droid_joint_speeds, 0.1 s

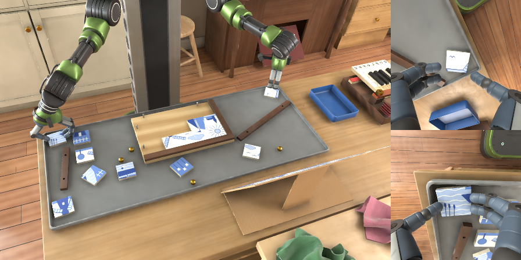R joints 36 -4 85 -34 -56 -120, 363 -492 773, 0 1 -100, -12 99 1, 45, tips 0 -31 129, 12 31 131, -12 31 131. L joints 19 -1 92 -34 -112 -62, 378 381 832, 1 0 -100, -81 59 -1, 49, tips 0 34 131, 12 -33 133, -12 -33 133. Torso joints 726. Base. Camera 1275 -333 1704, -63 26 -73, 35 94 4

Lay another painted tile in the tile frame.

[0.00, -0.01, 0.04, 0.01, -0.03, -0.02, 0.76, 0.000, 0.000, 0.000, 0.000, 0.000, 0.000, 0.000, 0.000, 0.000, 0.00, 0.00, 0.00, 0.00, 0.00, 0.00, 0.61, 0.000, 0.000, 0.000, 0.000, 0.000, 0.000, 0.000, 0.000, 0.000, 0.000, 0.000, 0.000, 0.00]
